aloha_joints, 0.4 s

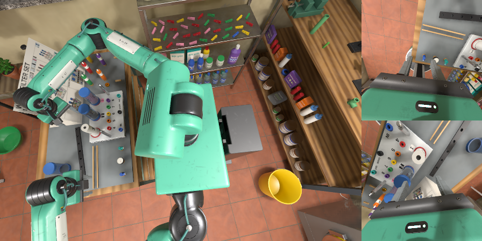R joints 93 42 -87 101 -87 94 99, 591 -196 1110, 0 -1 -100, 64 77 -1, 75. L joints 93 38 -83 121 -83 96 89, 465 119 1129, 0 0 -100, 11 -99 0, 50. Torso joints 716. Base. Camera 73 113 1836, -2 -31 -95, -99 10 -1
[1.623, 0.665, -1.447, 2.106, -1.456, 1.684, 1.557, 0.45, 1.623, 0.730, -1.526, 1.764, -1.524, 1.645, 1.730, 0.68, 0.716, 0.000, 0.000, 0.000]

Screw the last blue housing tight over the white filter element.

[1.623, 0.665, -1.447, 2.106, -1.456, 1.683, 1.557, 0.45, 1.610, 0.615, -1.509, 1.664, -1.538, 1.648, 1.119, 0.68, 0.716, 0.000, 0.000, 0.001]
